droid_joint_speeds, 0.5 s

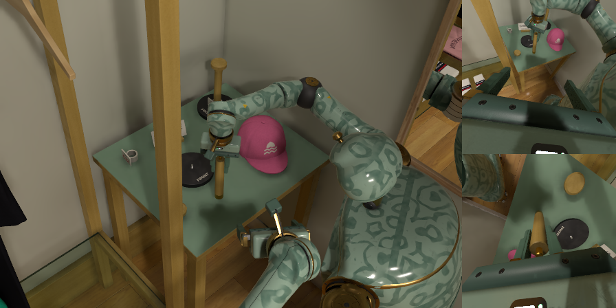R joints 110 36 -90 92 -122 116 -87, 556 -176 174, -2 0 -100, 97 26 -2, 27. L joints 98 53 -12 142 -100 112 1, 317 151 417, 42 -69 -60, -87 -50 -3, 110. Torso joints 213. Base. Camera 179 837 1349, 22 -66 -72, -93 -37 5

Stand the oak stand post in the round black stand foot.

[0.09, -0.27, -0.26, -1.18, 0.16, -0.09, -1.40, 0.80, 0.00, 0.00, 0.00, 0.00, 0.00, 0.00, 0.00, 0.00, 0.000, 0.000, 0.000, 0.000]
